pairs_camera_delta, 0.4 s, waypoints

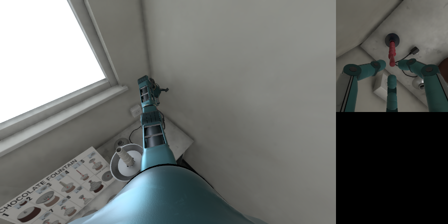R -98 -72 855, 0 63 78, -46 69 -55, 27, tips 0 -22 152, 19 11 152, -18 11 152. Base. Head 0 51. Camera 899, 0 -63 -78

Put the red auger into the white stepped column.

position x=+0 y=+17 z=+21 grip=+1 thumb thumb_x=+0 thumb_y=+0 thumb_z=+0 index index_x=+0 index_y=+0 index_z=+0 middle middle_x=+0 middle_y=+0 middle_z=+0 | base forward=+0 left=+0 turn_left=+0.0
